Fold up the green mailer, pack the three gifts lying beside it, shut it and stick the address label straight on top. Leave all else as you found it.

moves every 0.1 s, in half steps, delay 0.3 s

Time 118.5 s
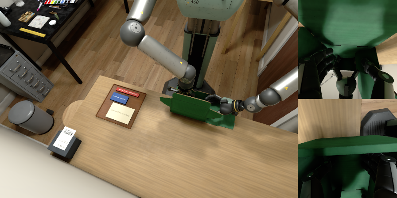C562 R529735364501600500535500594067t500460644i523543646m500544646r477544646e472621386 L559729353429566526465499406071t500544645i523456647m500456647r477456647e662633365

L489494497498482492500t500501499
L520502498501520510500
L551508495503538516500t500502500
L564506489503536516500
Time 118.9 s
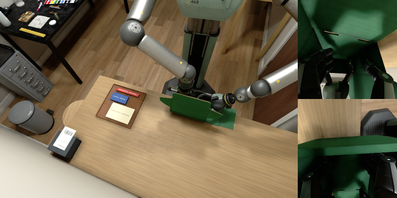C562 R529735364501600500535500594068t500459645i523543646m500544646r477544646e472621386 L553728353432573510485499401070t500544645i523456647m500456647r477456647e662634366

L576504481503522510500t500503500
L590502472501510504500
L598498470500502500500t500501500
L597498475500496500500e533476519
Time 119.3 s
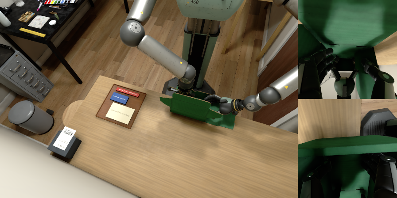C562 R529735364501600500535500594068t500458645i523543646m500544646r477544646e472621386 L566729350429565527463499407072t500546645i523456647m500456647r477456647e664632367

L586500507502484499500t500499500e553480542
L570500545500472500500e574484571
Rt500493500 L542500562500470500500
Rm500502500 L509498562500474500500
